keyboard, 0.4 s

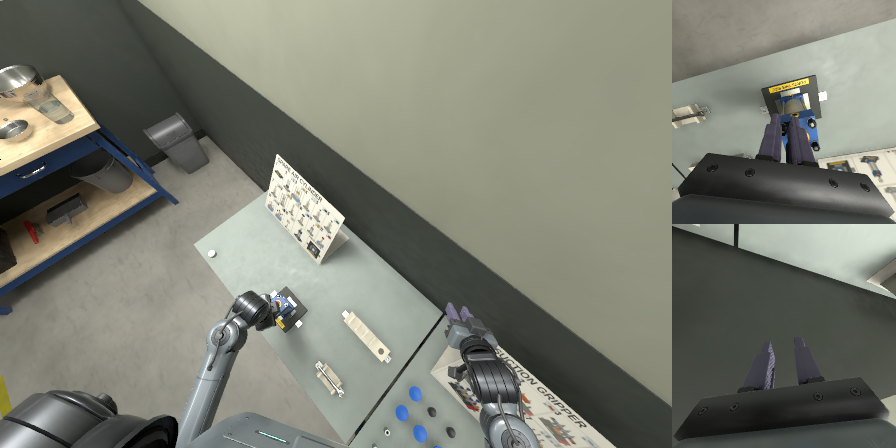R 343 678 56, 18 71 68, -97 1 26, 30. L -218 820 57, 0 100 0, -34 0 94, 13. Base. Head 15 64. Camera 992, 0 90 44, 100 0 0

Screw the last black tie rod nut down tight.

L> d8 s6 q51
